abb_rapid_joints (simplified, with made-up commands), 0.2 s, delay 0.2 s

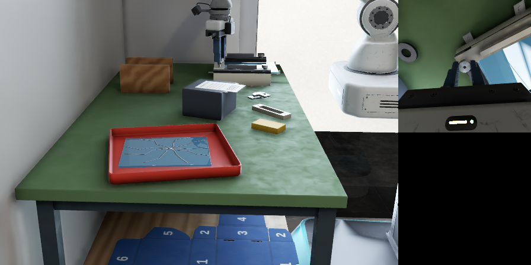R joints 6 26 115 0 39 -165, 527 -50 89, -1 0 -100, -37 -93 0, 22. Torso joints 484. Base. Camera 435 1506 402, 9 -93 -34, -99 -10 0
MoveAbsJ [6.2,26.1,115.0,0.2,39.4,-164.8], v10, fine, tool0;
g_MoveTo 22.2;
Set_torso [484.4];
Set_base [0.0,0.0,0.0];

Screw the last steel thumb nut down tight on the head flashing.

MoveAbsJ [6.1,26.3,115.3,0.2,39.0,-164.8], v10, fine, tool0;
g_MoveTo 16.3;
Set_base [0.1,0.0,0.0];
